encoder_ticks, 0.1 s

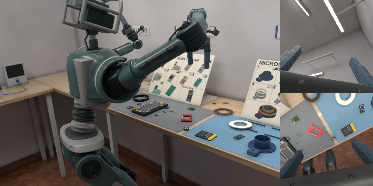R joints 127 38 -105 93 -61 98 -127, 448 -181 1114, 0 0 -100, 0 -100 0, 110. L joints 54 68 -38 89 89 97 14, 373 529 1329, -35 29 89, 48 87 -10, 110. Torso joints 346. Base. Camera -275 -1151 1380, 38 87 -31, 90 -42 -8
3497,2485,856,3106,1357,3162,601,110,2662,2826,1616,3061,3059,3154,2202,110,346,0,0,2048

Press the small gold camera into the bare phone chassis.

3498,2484,856,3106,1357,3162,601,110,2692,2876,1495,3123,3073,3173,1998,110,345,0,0,2048
